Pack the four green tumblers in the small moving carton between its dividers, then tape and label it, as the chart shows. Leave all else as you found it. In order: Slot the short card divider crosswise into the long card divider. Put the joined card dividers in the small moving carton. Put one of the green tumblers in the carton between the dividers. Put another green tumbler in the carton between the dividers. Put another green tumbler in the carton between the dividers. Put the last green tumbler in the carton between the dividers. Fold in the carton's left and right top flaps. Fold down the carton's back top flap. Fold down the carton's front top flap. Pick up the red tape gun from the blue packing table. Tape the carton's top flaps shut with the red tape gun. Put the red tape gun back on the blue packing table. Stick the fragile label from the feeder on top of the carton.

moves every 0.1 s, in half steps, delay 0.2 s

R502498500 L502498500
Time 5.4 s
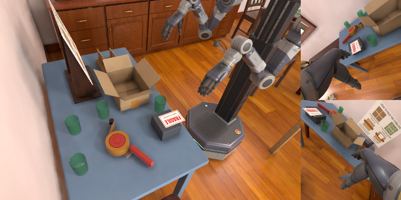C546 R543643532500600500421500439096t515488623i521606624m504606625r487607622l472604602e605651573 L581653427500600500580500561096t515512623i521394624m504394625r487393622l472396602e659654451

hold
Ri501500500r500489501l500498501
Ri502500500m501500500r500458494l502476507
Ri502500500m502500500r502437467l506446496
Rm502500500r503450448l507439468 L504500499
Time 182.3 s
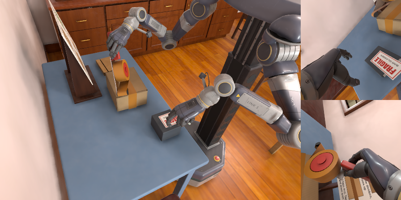C546 R462631449448583478486466407015t518523628i523557626m507549621r492532606l479532595e536645521 L541657373500600500598501521080t515501624i523406626m506406625r490460566l478460559e634630343

hold
hold
R505508478491510492500
R506520454483522484500
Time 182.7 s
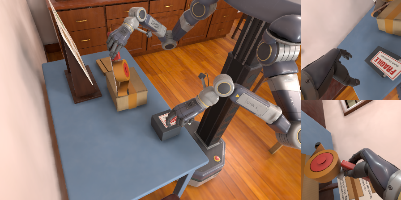C546 R462631449449583477486466407015t518523628i523557626m507549621r492532606l479532595e536645521 L541657373500600500598501521080t515501624i523406626m506406625r490460566l478460559e633630344

R508526444480526479500
R505526446480526479500
R505528448480524479500
R506526450480524479500
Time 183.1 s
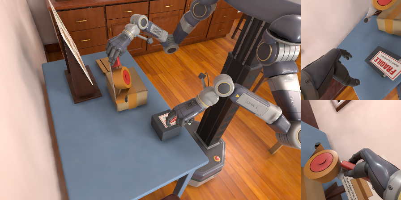C546 R462636440455586475467458415015t517523628i522557626m507549620r492532606l479532595e539648515 L541657373500600500598501521080t515501624i523406626m506406625r490460566l478460559e633630344

R506526450480526479500
R505526448479526481500
R505526448479526481500
R506526450480526479500
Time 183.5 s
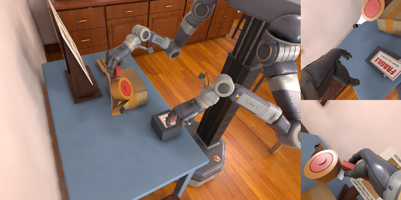C546 R463643428463588470446453430015t517523628i522557626m507549620r492532606l479532595e542652507 L541657373499600500598501521080t515501624i523406626m506406625r490460566l478460559e633630344

R506526450480526479500
R506526450480526479500
R504526450477526481500
R504526450477526481500
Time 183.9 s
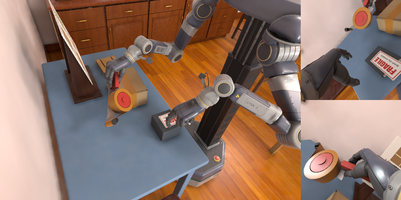C546 R464649416470588465427455449015t517523628i522557626m507549620r492532606l479532595e544654500 L541657373499600500598501521080t515501624i523406626m506406625r490460566l478460559e633630344

R504526450480526479500
R504526450480526479500
R506526452478526479500
R506526452478526479500
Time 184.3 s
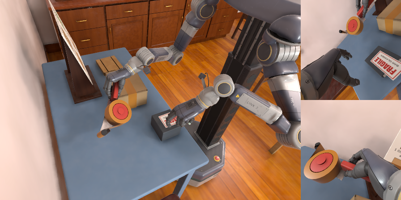C546 R465657402475587457411462474015t517523628i522557626m507549620r492532606l479532595e542653492 L541657373499600500598501521080t515501624i523406626m506406625r490460566l478460559e634630344

R504526452477526481500
R504528452477526481500
R505534458478526479500
R505542464477526481500 L502500502
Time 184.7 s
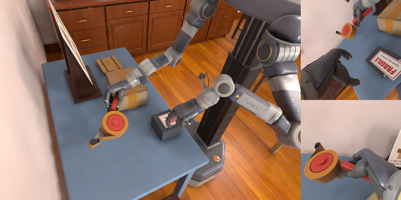C546 R466663392478583449404472495015t517523628i522557626m507549620r492532606l479532595e541652486 L541657373499600500598501521080t515501624i523406626m506406625r490460566l478460559e634630344

R505556475479526481500e496496479
R503568484479524481500
R501578496479524481500
R502578502481522484500
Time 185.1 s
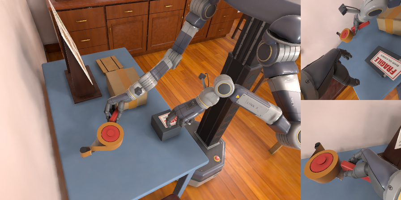C546 R467677384480578441402489519015t517523628i522557626m507549620r492532606l479532595e539651479 L541657373499600500598501521080t515501624i523406626m506406625r490460566l478460559e634630344

R503548505486514489500
hold
R501494504
hold
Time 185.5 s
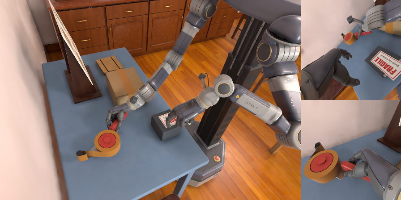C546 R467688383479575437405499530015t517523628i522557626m507549621r492532606l479532595e541651477 L541657373499600500598501521080t515501624i523406626m506406625r490460566l478460559e634630344

hold
hold
R500494502 L501498504
R499494504
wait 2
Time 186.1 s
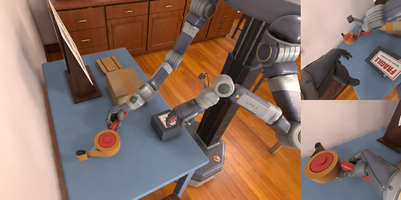C546 R466688384480575437405499530015t517523628i522557626m507549621r492532606l479532595e541651477 L541657373499600500598501521080t515501624i523406626m506406625r490460566l478460559e633630344

hold
R502512502496502499500
R500526502496504499500 L502498502
R499532504496504499500
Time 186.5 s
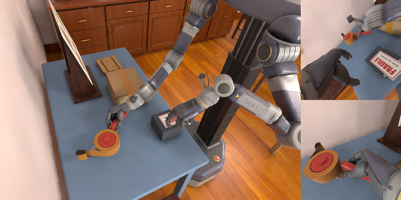C546 R466689384479574436405500530015t517523628i522557626m507549621r492532606l479532595e541651477 L541657373499600500598501521080t515501624i523406626m506406625r490460566l478460559e633630344

R499530504496504499500
R501528504496504497500
R502522502
R502518502
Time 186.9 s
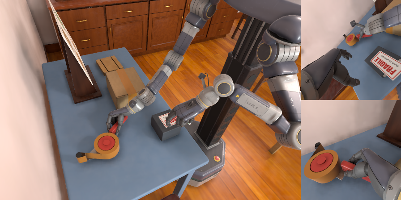C546 R466696384479574436406501533015t517523628i522557626m507549621r492532606l479532595e541651476 L541657373499600500598501521080t515501624i523406626m506406625r490460566l478460559e633630344

R502514502
R502506502
hold
hold
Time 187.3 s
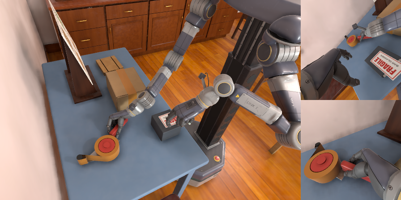C546 R466701384479574436406502534015t517523628i522557626m507549621r492532606l479532595e541651475 L541657373499600500598501521080t515501624i523406626m506406625r490460566l478460559e633630344

R502490502t495516498i498486495m498493495r501495495l503497497
R500486502t497506499i499495498m499498498r500498498l501499499
R500484502t500499500i500501500m501501500r500501500l500501500
R502482502t500498500i500502500m501502500r500502500l500502501
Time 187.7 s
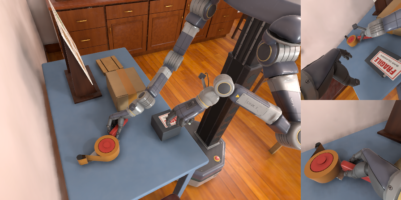C546 R466700384479574436406502533015t517523628i522557626m506549621r491532606l479532595e541651475 L541657373499600500598501521080t515501624i523406626m506406625r490460566l478460559e633630344

R501484504t500497500i500503500m501503500r499503501l500502501
R501486504t499497500i500503500m501504500r499504501l500502501
R502488502t498496497i500511499m501517502r497524509l498522509
R502488502t498491496i500520499m500528503r496541512l495542512
